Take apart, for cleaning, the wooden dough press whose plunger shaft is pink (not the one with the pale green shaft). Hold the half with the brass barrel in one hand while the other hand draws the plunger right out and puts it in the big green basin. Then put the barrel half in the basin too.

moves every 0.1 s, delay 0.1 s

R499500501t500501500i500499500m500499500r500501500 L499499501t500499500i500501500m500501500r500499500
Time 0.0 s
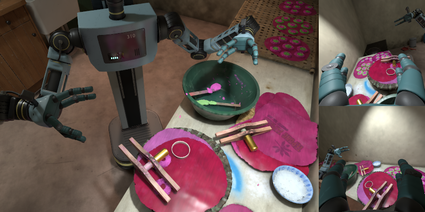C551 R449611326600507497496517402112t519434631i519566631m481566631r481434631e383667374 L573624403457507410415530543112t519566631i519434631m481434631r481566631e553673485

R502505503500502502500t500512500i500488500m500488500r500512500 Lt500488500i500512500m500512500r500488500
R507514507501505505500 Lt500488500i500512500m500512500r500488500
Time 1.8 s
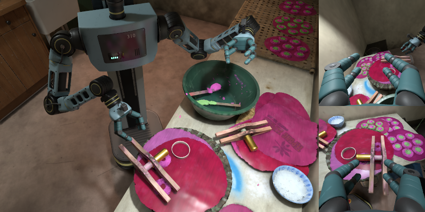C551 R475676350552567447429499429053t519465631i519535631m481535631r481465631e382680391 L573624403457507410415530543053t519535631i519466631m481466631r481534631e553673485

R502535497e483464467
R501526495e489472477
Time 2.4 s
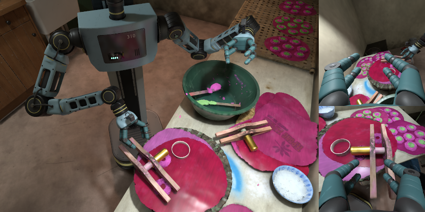C551 R477690349547569445426497432054t519465631i519535631m481535631r481465631e376666377 L573624403457507410415530543053t519535631i519466631m481466631r481535631e553673485

hold
hold
R498499501
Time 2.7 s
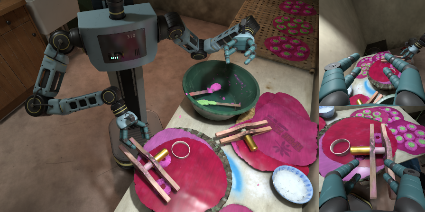C551 R477690349547569445426497432054t519465631i519535631m481535631r481465631e376665376 L573624403457507410415530543053t519535631i519466631m481466631r481535631e553673485

L498499501
R498498501 L497499501
hold
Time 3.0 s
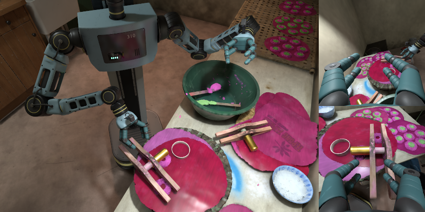C551 R477690349547569445427497432054t519465631i519535631m481535631r481465631e376665376 L573624403457507410415530543053t519535631i519466631m481466631r481535631e553673485

R498499501
hold
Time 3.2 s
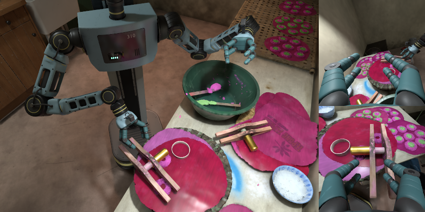C551 R477690349547569446427497432054t519465631i519535631m481535631r481465631e376665376 L573624403457507410415530543053t519535631i519466631m481466631r481535631e553673485

hold
R499500500t500501500i500499500m500499500r500501500
R502504497t500505500i500495500m500495500r500505500
R504509494e504495494
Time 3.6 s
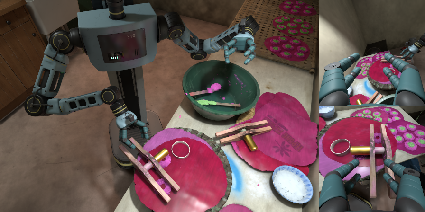C551 R477690349547569446427497432054t519465631i519535631m481535631r481465631e375665376 L573624403457507410415530543053t519535631i519466631m481466631r481535631e553673485

R507513492t500505500i500495500m500495500r500505500e505492491
R508514490t500505500i500495500m500495500r500505500e506490489 L499499501
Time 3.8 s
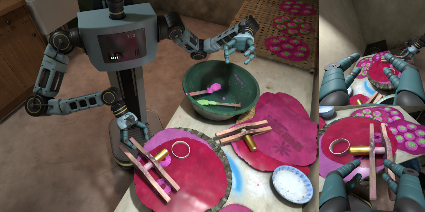C551 R478691348547569446427497432047t519469631i519532631m481532631r481468631e376665376 L573624403457507410415530543053t519535631i519466631m481466631r481535631e553673485

R509515489t500505500i500495500m500495500r500505500e507491490
R508515489t500505500i500495500m500495500r500505500e508492491
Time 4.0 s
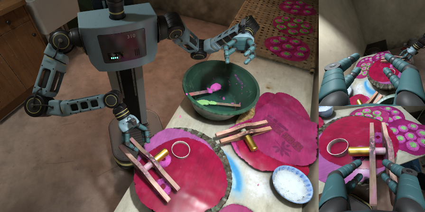C551 R479694346547569445426497432042t519471631i519529631m481529631r481471631e377663374 L573624403457507410415530543053t519535631i519466631m481466631r481535631e553673485

R508514490t500505500i500495500m500495500r500505500e508494492
R507512491t500505500i500495500m500495500r500505500e508495493
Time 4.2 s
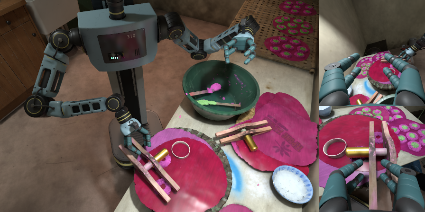C551 R481697344547569445426497432036t519474631i519526631m481526631r481474631e379662372 L573624403457507410415530543053t519535631i519466631m481466631r481535631e553673485

R506509492t500505500i500495500m500495500r500505500e507496495
R504507494t500505500i500495500m500495500r500505500e505497496
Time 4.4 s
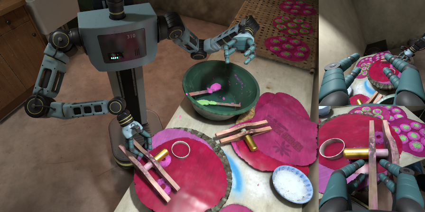C551 R483699342547569445426497432030t519478631i519524631m481524631r481476631e380661371 L573624403457507410415530543053t519535631i519466631m481466631r481535631e553673485

Rt500505500i500495500m500495500r500505500
Rt500505500i500495500m500495500r500505500 L498499500
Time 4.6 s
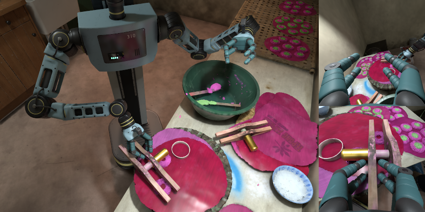C551 R484701341547569445426497432024t519481631i519521631m481521631r481479631e381660370 L573624403457507410415530543053t519535631i519466631m481466631r481535631e553673485

Rt500505500i500495500m500495500r500505500 L496501497501501498500
Rt500505500i500495500m500499500r500505500 L494503492502502495500
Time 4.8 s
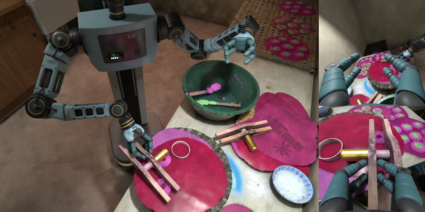C551 R484701340547569445427497432018t519484631i519518631m481518631r481482631e381660370 L573624403457507410415530543053t519535631i519466631m481466631r481535631e553673485

Rt500499500i500500499r500505500 L492505487503504492500
R499499501t500499500r500505500 L490507482504505490500
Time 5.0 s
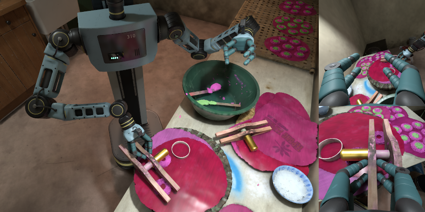C551 R484701341547569445427497432015t519485631i519517632m481517632r481485631e381660370 L572624402457509410416531544053t519535631i519466631m481466631r481535631e554673485

R499494501t500509496i500486495m500486495r500512495 L489508480504506489500
R499487501t500526487i500463479m500463479r500534478 L488508479504506488500
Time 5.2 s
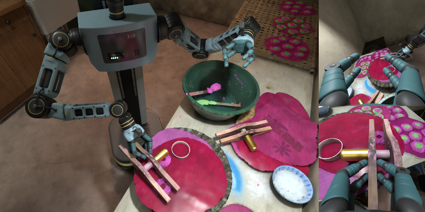C551 R484701341547569445427497432017t519484631i519518631m481518632r481486632e381660370 L571626399454513412419535547053t519535631i519466631m481466631r481535631e556671484

R500477500499499500500t500536475i500450458m500450457r500547456 L488508480504506488500
R501469501498497500500t500538471i500449449m500449450r500548449 L488509480505506488500
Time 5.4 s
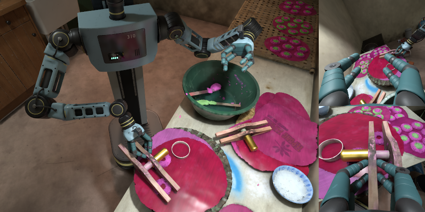C551 R484700341547570446426497432012t519487630i519515631m481516631r481488631e381660370 L569627394452519414424539551053t519535631i519466631m481466631r481535631e559669484

R505464502496493501500r500548450 L488509480505506489500
R510464503493488502500t500536473r500547451 L488508480505505489500
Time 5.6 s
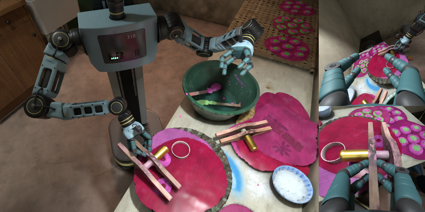C551 R484695341548569446427496431010t519489630i519515631m481516631r481489630e381658369 L567629391450525417429543555053t519535631i519466631m481466631r481535631e561667483

R514472503491484502500 L488508480504505489500
R516481504490482502500 L488508480504505488500
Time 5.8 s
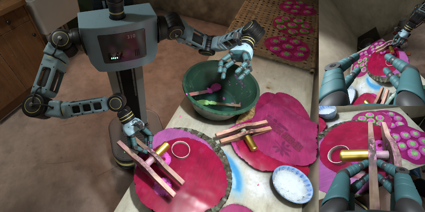C551 R486688341550568447432493427010t519489630i519515631m481516631r481489630e382655367 L565631387449531420434546559053t519535631i519466631m481466631r481535631e564664482

R516488504489481502500 L488508479504506488500
R516490504489481502500 L488508479504506488500
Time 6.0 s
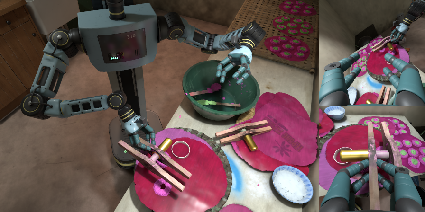C551 R489685341555566449440488421010t519489630i519515631m481516631r481489630e383653366 L563633383449537422439549563053t519535631i519466631m481466631r481535631e567661480

R515492504490482503500 L488509479505506488500
R515492504490482503500 L488508479504506489500
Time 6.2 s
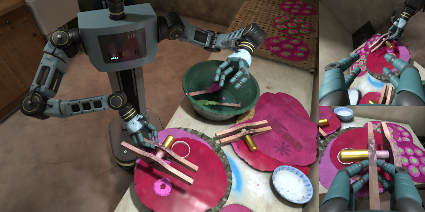C551 R492683342559564451450481415010t519489630i519515631m481516631r481489630e383652365 L561635379449543425445551567053t519535631i519466631m481466631r481535631e570657479

R515492504490482502500 L487508480504506489500
R515492504489481502500 L487508479504505489500e516461492
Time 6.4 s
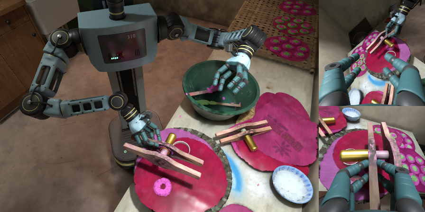C551 R495682343563563454460475412010t519489630i519515631m481516631r481489630e384650364 L559637375449549429452552570053t519535631i519466631m481466631r481535631e573651477

R515492504489481502500 L486509479504505488500e516451492
R515492504490481502500 L485510478504506488500
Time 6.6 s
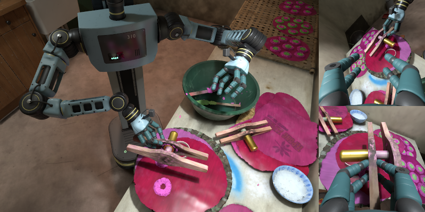C551 R499681343567561458471469409010t519489630i519515631m481516631r481489630e385648363 L557638371450554432458554573053t519535631i519466631m481466631r481535631e576645475

R516492504490482502500 L485511478504506488500
R516492503490482502500 L488513477504505489500
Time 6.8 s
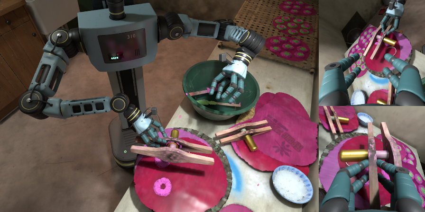C551 R503679344572559464486461409010t519489630i519515631m481516631r481489630e387645361 L554641366452561437467554577053t519535631i519466631m481466631r481535631e580627474

R515492503490482502500 L489515477504503490500
R515491504490482502500 L486517476503503491500
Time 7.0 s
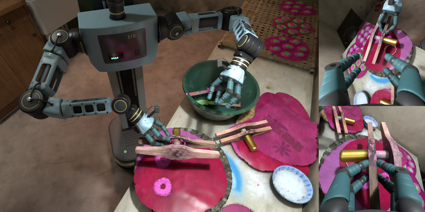C551 R505679345574559467494457410010t519489630i519515631m481516631r481489630e388644361 L553643363454565439472554579053t519535631i519466631m481466631r481535631e580616473

R514492503491483502500 L483518477502503494500
R512493503492485502500 L483519479
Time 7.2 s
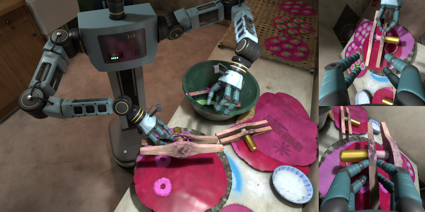C551 R508677345576558472505452413010t519489630i519515631m481516631r481489630e389641360 L551646359457569442476554581053t519535631i519466631m481466631r481535631e578603467

R509494503494489501500 L485518483500501499500
R506495503495492500500 L487516487
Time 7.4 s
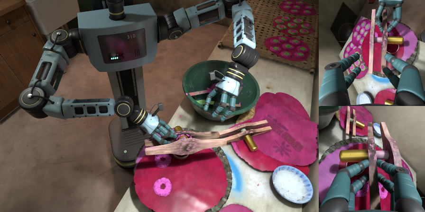C551 R511676346578558477514447416010t519489630i519515631m481516631r481489630e391638359 L549650354458571443479553582053t519535631i519466631m481466631r481535631e577599462

Ri500449448r500547453 L489512491
L491508494
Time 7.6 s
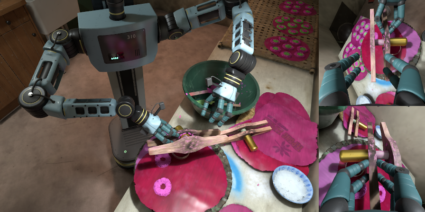C551 R512676346579558479519445419010t519489630i519515631m481516631r481489630e392637358 L546653352458571444480553582053t519535631i519466631m481466631r481535631e577598458

L494505497
L497501499
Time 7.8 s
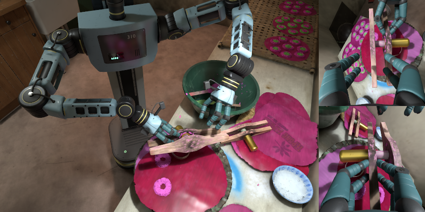C551 R513676346579558480520444420010t519489630i519515631m481516631r481489630e393636358 L545655350458571443480553582053t519535631i519466631m481466631r481535631e576597455

hold
hold
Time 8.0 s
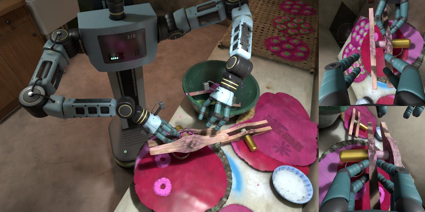C551 R513676346579558480520444420010t519489630i519515631m481516631r481489630e393636358 L545656350458571443479553582053t519535631i519466631m481466631r481535631e576597455

hold
hold
L497505498500500502500t500495500i500505500m500505500r500495500
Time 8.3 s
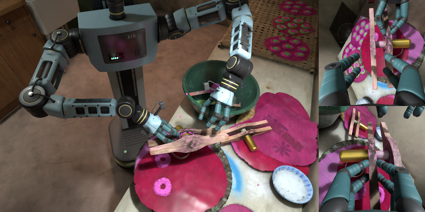C551 R513676346579558480520444420010t519489630i519515631m481516631r481489630e393636358 L545656350458571443479554582053t519535631i519466631m481466631r481535631e576597455

L495511494501500503500
L494516491502500505500t500495500i500505500m500505500r500495500
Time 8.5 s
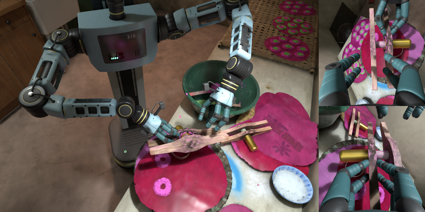C551 R513675346579558480520444420010t519489630i519515631m481516631r481489630e393636358 L544657349457570443478553582047t519532631i519468631m481468631r481532631e577598453

R499499500 L492518490502500505500t500495500i500505500m500505500r500495500e502512481
L491518489t500495500i500506500m500506500r500495500e501512481
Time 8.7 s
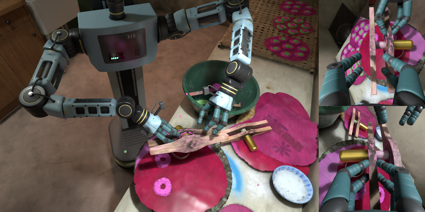C551 R513676346579558480520444419010t519489630i519515631m481516631r481489630e393636358 L543660347455570444477551583043t519530631i519470631m481470631r481530631e577599452

L490517489501499503500t500495500i500506500m500506500r500495500
Rt500535474i500449447m500449449 L489515490t500495500i500506500m500506500r500494500
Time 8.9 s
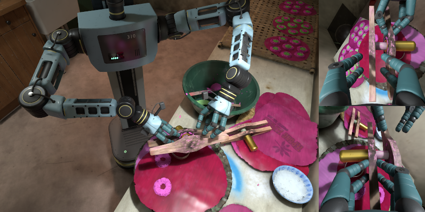C551 R513676346579558480520444419010t519489630i519515631m481516631r481489630e393636358 L542663345453569445476550583037t519527631i519473631m481473631r481527631e577601449

L489513490t500495500i500506500m500506500r500494500
L491511492t500495500i500506500m500506500r500494500
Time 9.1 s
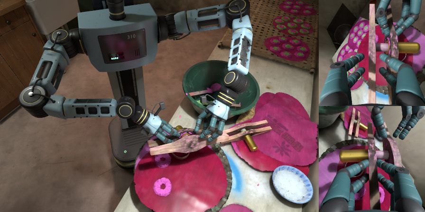C551 R513676346579558480520444419010t519488630i519515631m481516631r481489630e393636358 L540667342453569445475549583029t519523631i519478631m481478631r481523631e576602444

L493508494t500495500i500506500m500506500r500494500
R499498501500499499500 L495504498t500495500i500506500m500506500r500494500
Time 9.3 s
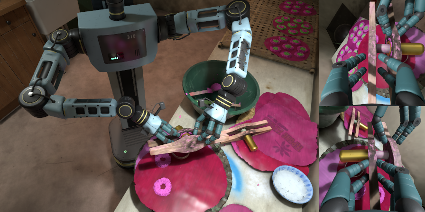C551 R513676346579558480520444419010t518488630i519515631m481516631r481489630e393636358 L539668341453569445475549583024t519520631i519480631m481480631r481521631e576603443

L497501500t500495500i500506500m500506500r500494500
Lt500495500i500506500m500506500r500494500
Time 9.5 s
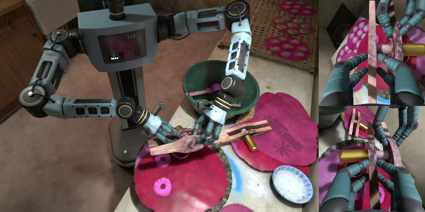C551 R513676346579558480520444420010t518488630i519515631m481516631r481489630e393636358 L538669340453569445475549583017t519517631i519484631m481484631r481517631e576603442

Lt500499500i500502499m500502499r500498499
Lt500485493i500525487m500525487r500475487
Lt500471482i500543467m500543467r500457468
L498497499498501499500t500463472i500550449m500550449r500450450
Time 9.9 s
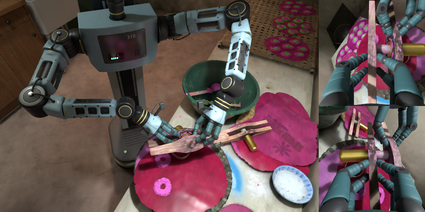C551 R513675346579558480521444420010t518488630i519515631m481516631r481489630e393636358 L538669341453569445475549583012t519515630i519486631m481486631r481515631e576603442

L498494497496501498500m500549450
L497490494494501498500t500465474i500549450r500451451
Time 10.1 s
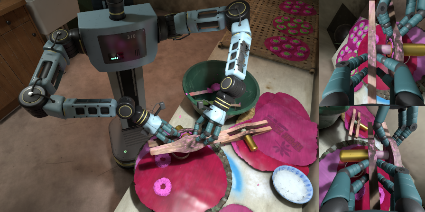C551 R513675346579557480520444420010t519489630i519515631m481515631r481489630e393636358 L538669340453569444475550583010t519514629i519487631m481487630r481514630e576603441

L497488491493500498500
L499486487r500451452
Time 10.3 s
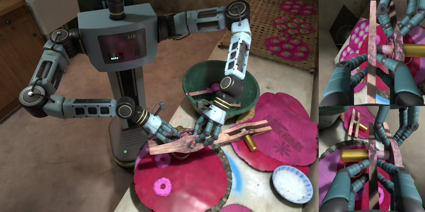C551 R513675346580557480520444420010t519489630i519515631m481515631r481489630e393636358 L538668339453567443477553581010t518514629i519487630m481487631r481514630e576603442

L500485485
L502485483499500500500
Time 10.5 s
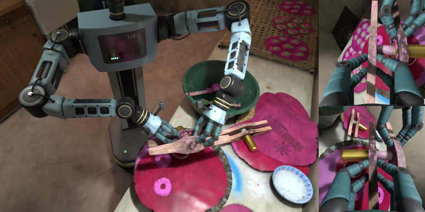C551 R513675345580557479519444420010t519489630i519515631m481515631r481489630e393636358 L538666337454566441478556580010t518514629i519488630m481487631r481513630e576603441

L502484481
L502484480500500500500
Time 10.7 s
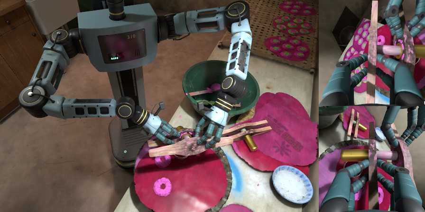C551 R513675345580557479519444420010t519489630i519515631m481515631r481489630e392636358 L538664334454567441478556580010t518514629i519488630m481487631r481513630e575602439

R498501504t500535475i500449446r500547454 L502483480
L502483480499499500500
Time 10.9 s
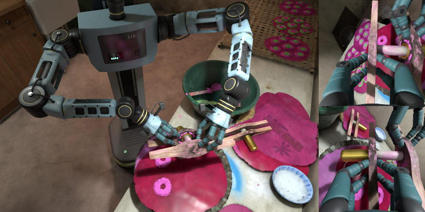C551 R513675345580556479519444420010t519489630i519515631m481515631r481489630e392636358 L539662330454567442479556581010t518514629i519488630m481487631r481513630e574602436

L502483481499499500500
L502485482
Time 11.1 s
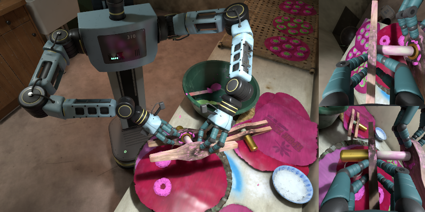C551 R513675346580557480520444420010t519488630i519515631m481515631r481489630e392637358 L540659327454567441479556580010t518514629i519487631m481487631r481513630e572602434

L501488486500500500500
L500492492
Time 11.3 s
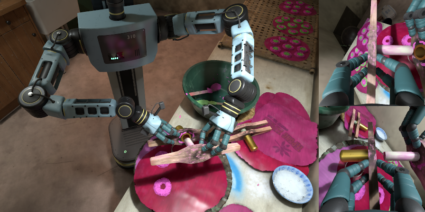C551 R513675346580557480520444420010t519488630i519515631m481515631r481489630e392636358 L540657323454567442479556580010t518514629i519487631m481487631r481513630e571601431

L499495497
hold
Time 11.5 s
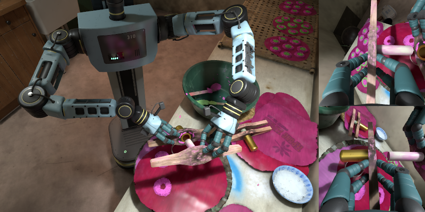C551 R513675346580557480520444420010t519488630i519515631m481515631r481489630e392636358 L540656322454567442479556580010t518514629i519487631m481487631r481513630e570601429

hold
hold
hold
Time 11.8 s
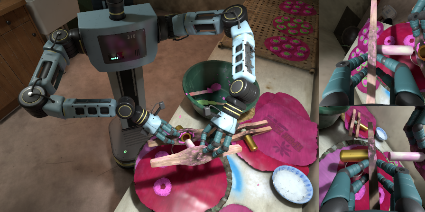C551 R513675346580557480520444420010t519488630i519515631m481515631r481489630e392636358 L540655322454567442479556580010t518514629i519487631m481487631r481513630e570601429

R499497501e501494499 L499497501e499498497
R499492501i500450445e501490499 L499492501e499493497
R499486501e501485500 L499486502e499488497
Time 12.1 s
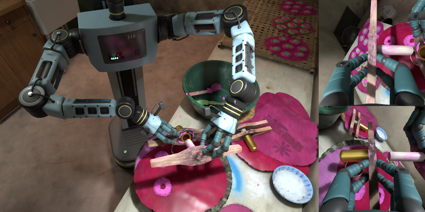C551 R513675346580557480520444420010t519488630i519515631m481515631r481489630e393636358 L540655322454567442479556580010t518514629i519487631m481487631r481513630e570601429

R498481501e501482500 L498480502e499483498
R498476502e501478500 L498475502e499479498
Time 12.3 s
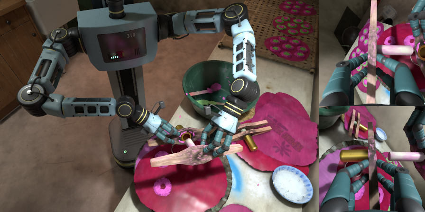C551 R513673346580557480520444420010t519488630i519515631m481515631r481489630e393633358 L540653322454567442479556580010t518514629i519487631m481487631r481513630e570599429

R498471502e501474500 L498470501e499476498
R499468501e501472500 L499469501e499474498
